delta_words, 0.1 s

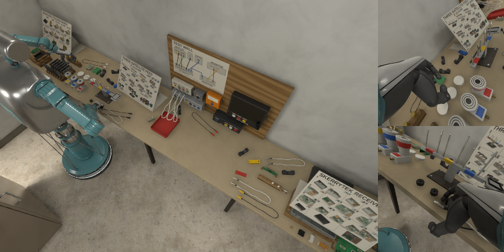R -745 1408 1049, -33 93 14, 39 0 92, 44, tips 15 6 120, 17 88 120, 6 44 75. L -958 1220 1381, 12 97 -23, -88 -1 -47, 10, tips 18 -29 106, 17 -66 108, 7 -43 74. Base. Camera 1418, 0 84 54, 100 -1 0

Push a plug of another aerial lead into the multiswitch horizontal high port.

R right 10 down 6 near 8 tipnear 1 open 1t500499500i497500500m500501500 L right 1 open 1t500500500i500500500m500500500
